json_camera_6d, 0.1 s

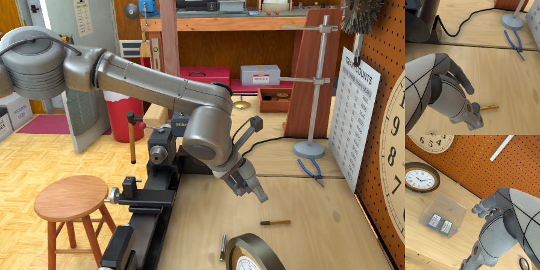R -236 99 182, 2 89 45, 99 5 -16, 104, tips 9 -10 133, 25 112 135, 7 113 135, -11 113 131. L 130 136 732, 62 77 17, 15 10 -98, 8, tips 17 -33 122, 18 -68 123, 7 -47 80, -11 -44 71. Camera 1328, -3 -89 -45
{"right": {"position": [-0.236, 0.099, 0.182], "rotation": [0.164, -0.449, 0.878, 0.986, 0.053, -0.157], "gripper": 0.104, "thumb": [0.009, -0.010, 0.133], "index": [0.025, 0.112, 0.135], "middle": [0.007, 0.113, 0.135], "ring": [-0.011, 0.113, 0.131]}, "left": {"position": [0.130, 0.136, 0.732], "rotation": [0.770, -0.635, 0.057, 0.154, 0.099, -0.983], "gripper": 0.008, "thumb": [0.017, -0.033, 0.122], "index": [0.018, -0.068, 0.123], "middle": [0.007, -0.047, 0.080], "ring": [-0.011, -0.044, 0.071]}}

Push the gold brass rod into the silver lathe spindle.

{"right": {"position": [-0.236, 0.099, 0.182], "rotation": [0.163, -0.450, 0.878, 0.986, 0.052, -0.157], "gripper": 0.104, "thumb": [0.009, -0.010, 0.133], "index": [0.025, 0.112, 0.135], "middle": [0.007, 0.113, 0.135], "ring": [-0.011, 0.113, 0.131]}, "left": {"position": [0.137, 0.169, 0.736], "rotation": [0.848, -0.522, -0.087, 0.101, 0.321, -0.942], "gripper": 0.007, "thumb": [0.017, -0.033, 0.122], "index": [0.018, -0.068, 0.123], "middle": [0.007, -0.047, 0.080], "ring": [-0.011, -0.044, 0.071]}}
